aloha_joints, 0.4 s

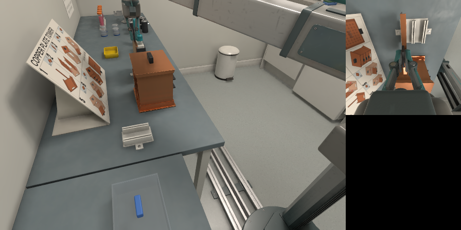R joints 61 96 243 237 2 -95 30, 512 -817 190, 4 0 -100, -100 1 -4, 5. Torso joints 629. Base. Camera 583 58 480, -21 -72 -66, -96 28 0
[1.064, 1.676, 0.243, 0.237, 0.033, -1.659, 0.516, 0.05, 0.629, 0.000, 0.000, 0.000]

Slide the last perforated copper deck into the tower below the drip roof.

[1.197, 1.708, 0.205, 0.199, 0.238, -1.609, 0.398, 0.00, 0.629, 0.000, 0.000, 0.000]
